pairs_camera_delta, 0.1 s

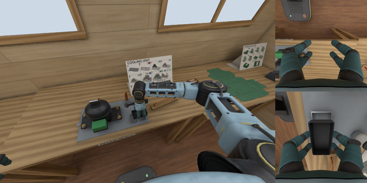R 12 143 629, 1 70 71, -29 -68 67, 51, tips 19 -33 131, 19 34 131, -19 34 131, -19 -33 131. L -456 251 279, 0 70 71, -96 20 -19, 50, tips 18 33 131, 19 -33 131, -19 -33 131, -19 33 131. Base. Camera 626, 0 -70 -72

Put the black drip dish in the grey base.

R: position x=-13 y=+15 z=+13 rotation rx=+0.0 ry=-0.1 rz=+0.5 grip=-15 thumb thumb_x=+0 thumb_y=+10 thumb_z=-2 index index_x=+0 index_y=-16 index_z=-3 middle middle_x=+0 middle_y=-16 middle_z=-3 ring ring_x=+0 ring_y=+15 ring_z=-3 | L: position x=+0 y=+0 z=+0 grip=+1 thumb thumb_x=+0 thumb_y=+0 thumb_z=+0 index index_x=+0 index_y=+0 index_z=+0 middle middle_x=+0 middle_y=+0 middle_z=+0 ring ring_x=+0 ring_y=+0 ring_z=+0 | base forward=+0 left=+0 turn_left=+0.0
